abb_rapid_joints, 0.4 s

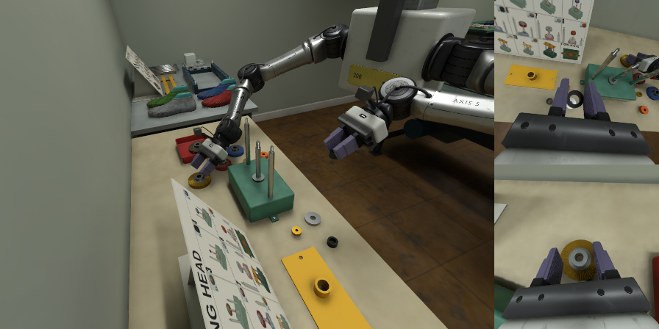R joints 65 34 -89 79 15 -37 -108, 713 -182 59, 83 16 -54, 19 -98 1, 52. L joints 90 59 -96 138 29 -69 -99, 494 197 265, 82 -17 -54, -20 -98 0, 27. Torso joints 310. Base. Camera 907 492 572, -40 -69 -60, -85 52 -4
T_ROB_R: MoveAbsJ [65.4,33.9,-88.9,79.0,15.4,-37.1,-108.0], vmax, fine, tool0;
T_ROB_R: g_MoveTo 51.8;
T_ROB_L: MoveAbsJ [89.7,58.9,-95.8,138.0,29.1,-69.0,-99.3], vmax, fine, tool0;
T_ROB_L: g_MoveTo 26.7;
Set_torso [309.7];
Set_base [0.0,0.0,0.0];

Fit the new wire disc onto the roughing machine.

T_ROB_R: MoveAbsJ [64.4,31.1,-89.2,72.5,14.9,-33.0,-108.3], vmax, fine, tool0;
T_ROB_R: g_MoveTo 11.8;
T_ROB_L: g_MoveTo 0.0;
Set_base [0.0,0.1,0.0];
